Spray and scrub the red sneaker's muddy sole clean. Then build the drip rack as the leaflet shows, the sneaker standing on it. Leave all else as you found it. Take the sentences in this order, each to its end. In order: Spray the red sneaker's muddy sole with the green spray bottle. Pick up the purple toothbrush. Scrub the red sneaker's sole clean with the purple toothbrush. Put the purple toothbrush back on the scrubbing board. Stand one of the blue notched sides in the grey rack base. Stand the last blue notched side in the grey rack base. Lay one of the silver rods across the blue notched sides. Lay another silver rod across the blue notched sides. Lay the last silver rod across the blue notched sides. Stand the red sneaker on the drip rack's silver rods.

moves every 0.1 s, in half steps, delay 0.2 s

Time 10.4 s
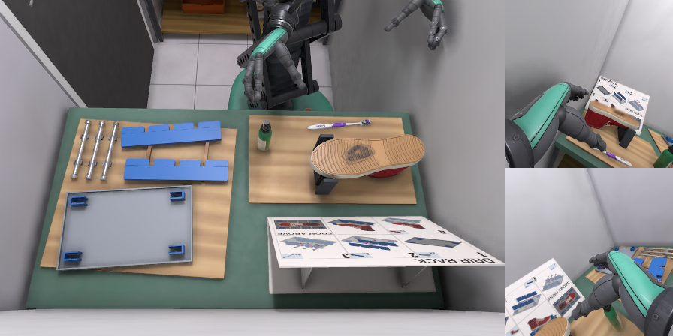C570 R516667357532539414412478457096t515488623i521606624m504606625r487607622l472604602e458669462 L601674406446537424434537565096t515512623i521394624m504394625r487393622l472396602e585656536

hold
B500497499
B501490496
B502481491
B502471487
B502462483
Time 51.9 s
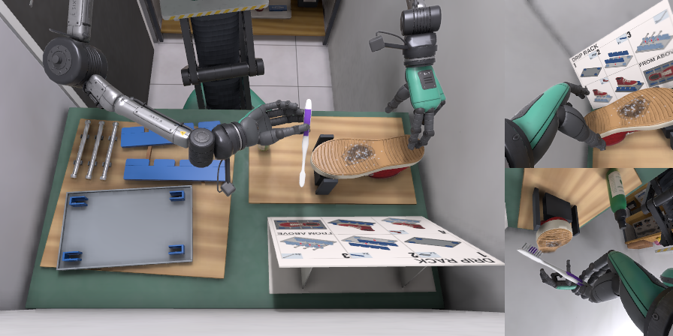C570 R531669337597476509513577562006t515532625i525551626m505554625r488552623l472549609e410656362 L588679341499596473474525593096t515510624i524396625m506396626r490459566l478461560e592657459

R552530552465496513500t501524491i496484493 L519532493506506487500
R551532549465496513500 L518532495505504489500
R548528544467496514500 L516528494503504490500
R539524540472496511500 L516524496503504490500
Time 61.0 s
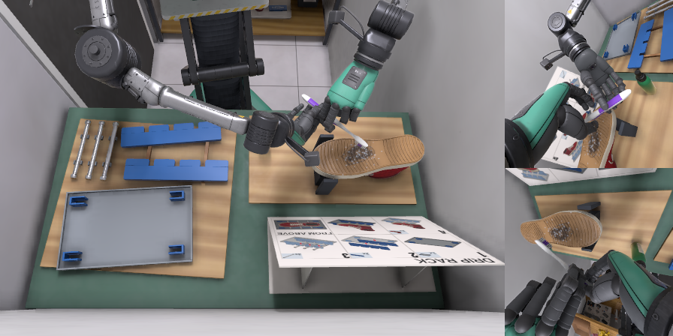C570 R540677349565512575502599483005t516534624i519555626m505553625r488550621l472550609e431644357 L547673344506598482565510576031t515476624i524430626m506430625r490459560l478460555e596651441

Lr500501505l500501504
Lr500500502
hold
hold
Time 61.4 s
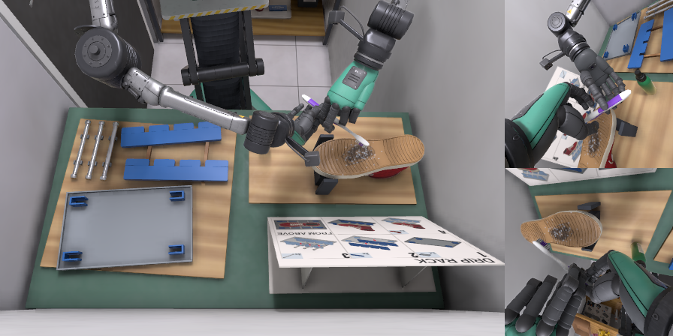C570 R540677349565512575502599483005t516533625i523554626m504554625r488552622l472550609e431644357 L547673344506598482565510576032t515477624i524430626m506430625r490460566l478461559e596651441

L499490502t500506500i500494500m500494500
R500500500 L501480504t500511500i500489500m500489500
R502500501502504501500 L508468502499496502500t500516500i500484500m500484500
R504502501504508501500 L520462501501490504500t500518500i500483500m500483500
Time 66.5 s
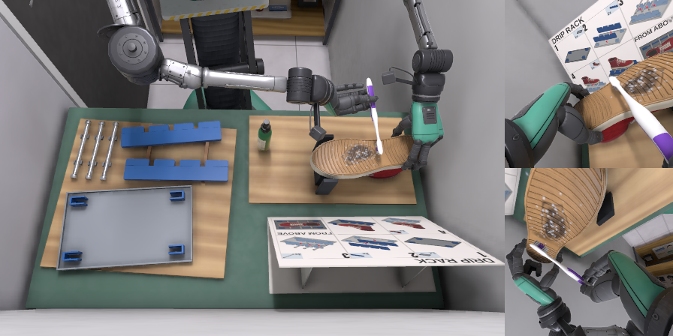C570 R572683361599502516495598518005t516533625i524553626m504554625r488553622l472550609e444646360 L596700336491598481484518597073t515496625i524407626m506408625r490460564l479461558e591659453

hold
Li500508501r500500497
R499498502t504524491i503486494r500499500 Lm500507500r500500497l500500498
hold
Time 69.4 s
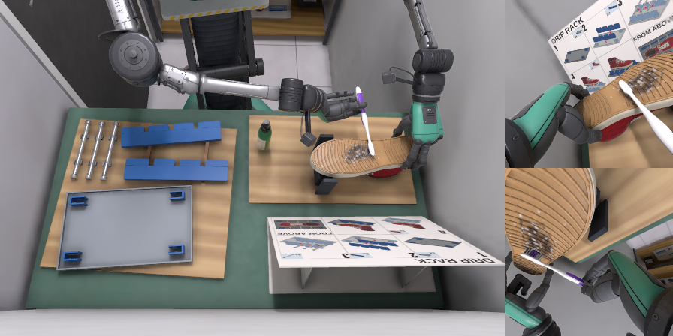C570 R569694364599502516496598517005t513532625i520551626m505553626r487554623l472549609e441651362 L595700336491598481485518597070t515494625i524409626m506409625r490457556l478458551e591659453

R501500451
R500498452t510536484m499493497
R495500488
R488500528
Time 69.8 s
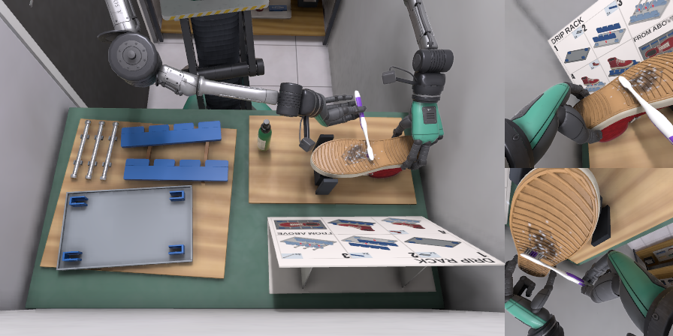C570 R569694357599502517495598518005t513532625i520552626m505553626r487554623l472549609e442652362 L595700336491598481485518597070t515494625i524409626m506409625r490457556l478458551e591659453

R483500549
R484498545502500501500
R491500510 Lt502484499r500500499
R498500470t511537483m501494497
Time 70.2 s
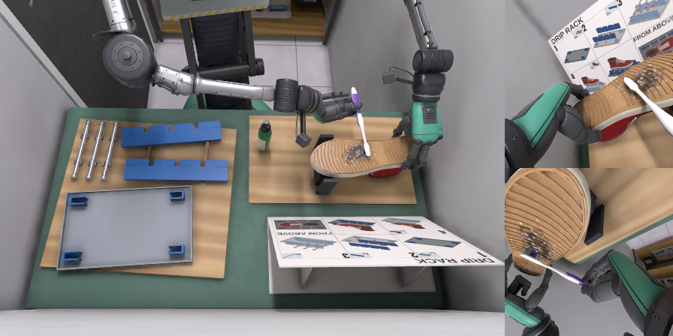C570 R566694364599502517495598517005t513532625i520551626m503553626r487554623l472549609e438651361 L595700336491598481485518597070t514494625i524409626m506409625r490457556l478458551e591659453

R501502451
R500500452
R495500488
R486500527
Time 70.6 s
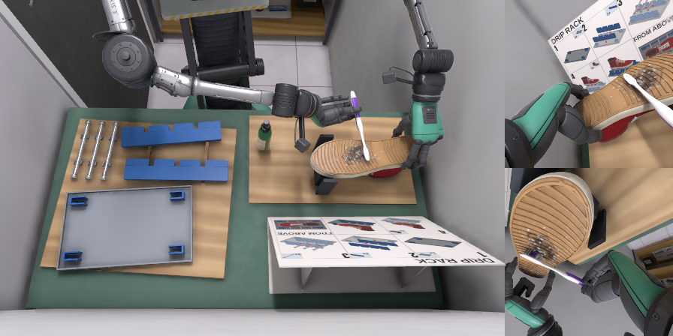C570 R566694356599502517495598518005t513532625i520551626m504553626r487554623l472549609e439652362 L596700336491598481485518597070t515494625i524408626m506409625r490457556l478458550e591659453

R483500549
R484498543
R491498510
R497500472
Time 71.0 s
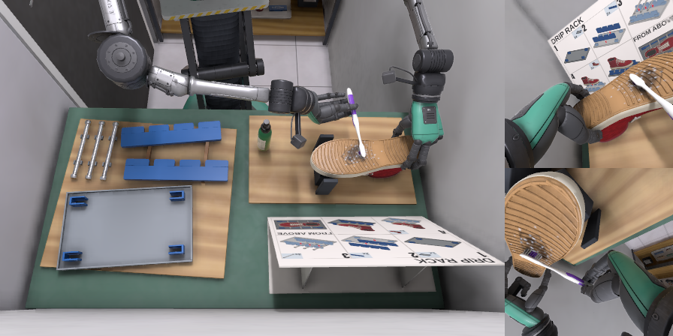C570 R563694363599502516495598518005t513532625i520551626m504553626r487554623l472549609e435651360 L595700336491598481485518597070t515494624i524409626m506409625r490457556l478458550e591659453

R501502451
R502500453t512537483
R495500488
R486500527
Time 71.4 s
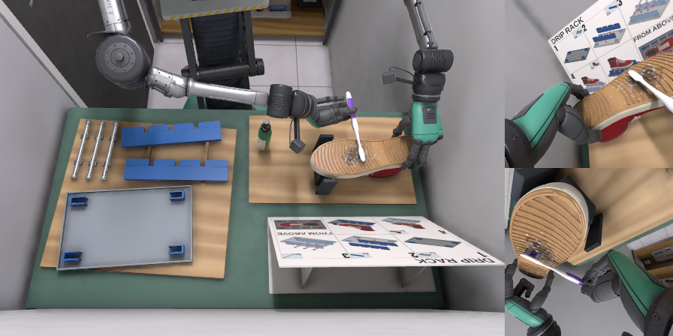C570 R563694356599502517495598518005t513532625i520551626m504553626r487554623l472549609e436652361 L596700336491598481485518597070t516494625i524408626m506409625r490457556l478458550e591659453

R483500549e480488490
R484498545
R491500510
R497500472
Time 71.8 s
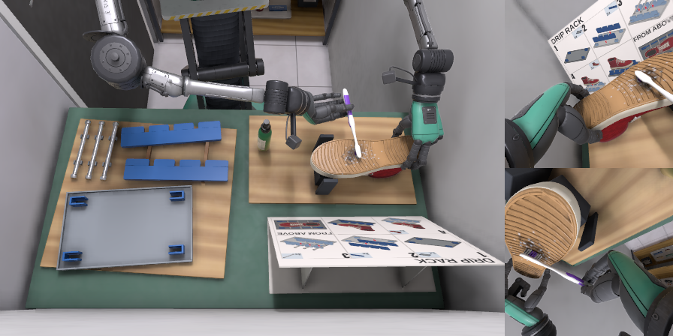C570 R560694363599502517495598517005t514532625i520551625m504553626r487554623l472549609e433650359 L595700336491598481485518597070t515494624i524409626m506409625r490457556l478458550e591659453

R502500449
R500500452
R495500488
R487500525t513537483i500482492
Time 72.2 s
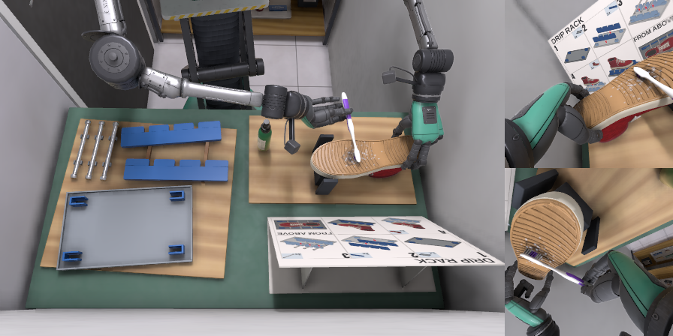C570 R560694355599502517495598518005t514532625i520551626m504553626r487554623l472549609e433651360 L596700336491598481485518597070t516494624i524408626m506409625r490457556l478458550e591659453

R483500549
R484500545
R491500510
R499500473
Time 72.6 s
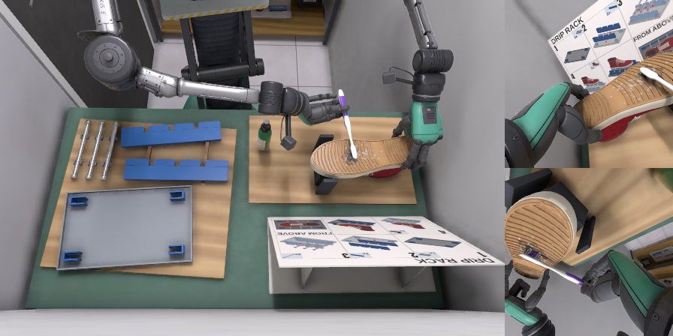C570 R557694362599502516495598517005t514532625i520551626m504553626r487554623l472549609e430650359 L595700336491598481485518597070t515494624i524409626m506409625r490457556l478458550e591659453

R503500451
R500500454
R493500488
R487500525 Lt499484500
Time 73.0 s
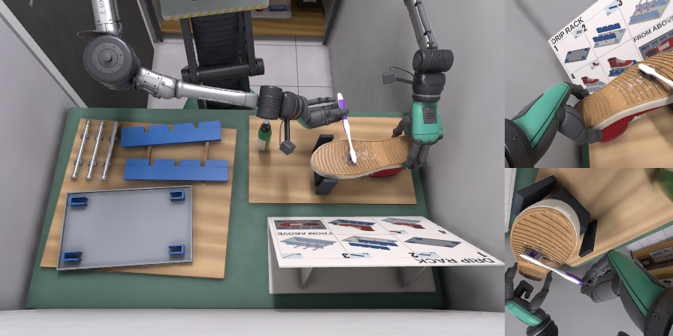C570 R558694355599502517495598518005t514532625i520551626m504553626r487554623l472549609e431651360 L596700336491598481485518597070t516494624i524408626m506409625r490457556l478458550e591659453

R485500548
R484500545
R491500512
R497500472t514537482r501492496
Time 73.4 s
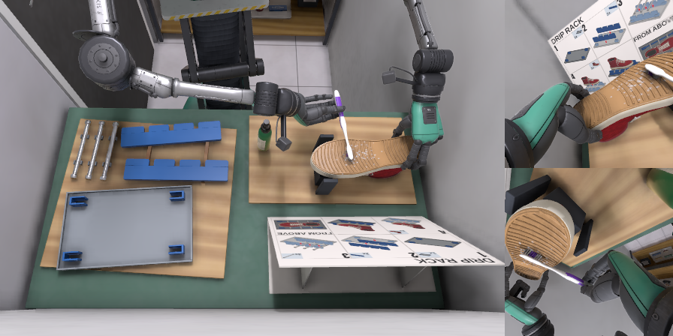C570 R555694362599502517495598517005t514532625i520551626m504553626r487554623l472549609e427650359 L595700336491598481485518597070t514494625i524409626m506409625r490457556l478458550e591659453

R502500449
R500500452
R495500488
R487500525
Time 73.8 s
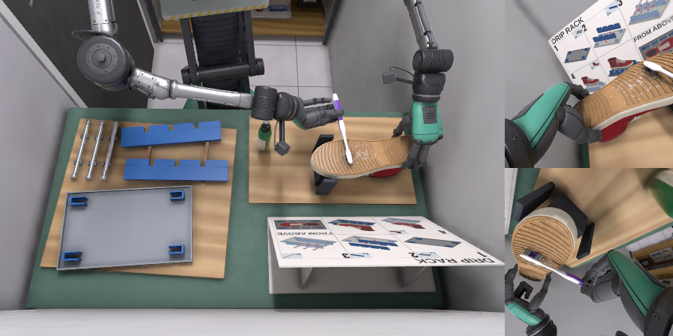C570 R555694354599502517495598517005t514532625i520551626m504553626r487554622l472549609e428651359 L596700336491598481485518597070t515494625i524408626m506409625r490457556l478458550e591659453

R483500547
R484500545e483486493
R491500512
R497500474
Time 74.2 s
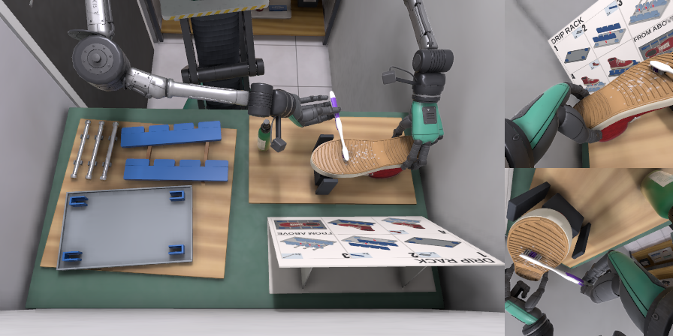C570 R552694361599502517495598517005t514532625i520551626m504553626r487554622l472549609e424649358 L595700336491598481485518597070t514494625i524409626m506409625r490457556l478458550e591659453

R500502452
R503496449
R501474465
R499448487
